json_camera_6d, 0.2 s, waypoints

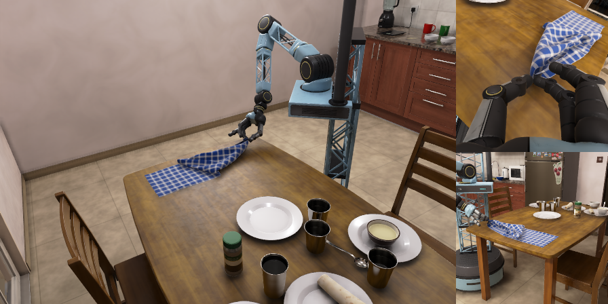R 120 -78 1935, -32 87 -38, -93 -22 30, 0, tips 0 -10 174, 30 41 178, 0 13 175, -30 125 157. Camera 968, -5 -87 -50
{"arm": {"position": [0.120, -0.078, 1.935], "rotation": [-0.181, -0.447, -0.876, -0.928, -0.216, 0.302], "gripper": 0.000, "thumb": [0.000, -0.010, 0.174], "index": [0.030, 0.041, 0.178], "middle": [0.000, 0.013, 0.175], "ring": [-0.030, 0.125, 0.157]}}

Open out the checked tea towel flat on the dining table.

{"arm": {"position": [0.130, -0.067, 1.980], "rotation": [0.181, -0.501, -0.846, -0.851, -0.511, 0.120], "gripper": 0.000, "thumb": [0.000, -0.004, 0.172], "index": [0.030, 0.041, 0.178], "middle": [0.000, 0.001, 0.170], "ring": [-0.030, 0.125, 0.156]}}
